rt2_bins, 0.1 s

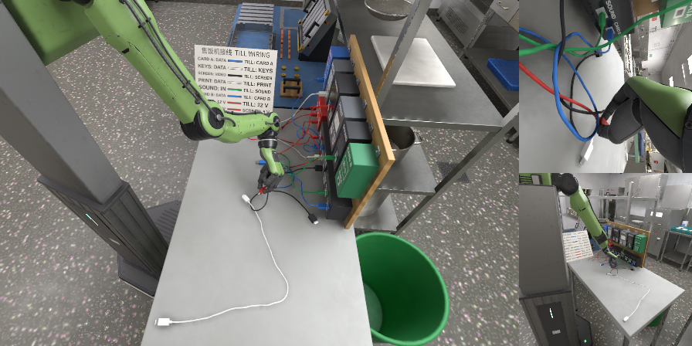R 155 -485 873, -62 23 -75, -39 -92 4, 2, tips 15 37 123, 16 61 125, 7 46 62, -10 43 56. Base. Camera -322 -671 1628, 56 24 -79, 42 -91 2

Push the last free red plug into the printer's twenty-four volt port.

0 126 128 136 126 127 135 254 128 128 128 128 128 128 128 128 128 128 128 128 128 128 128
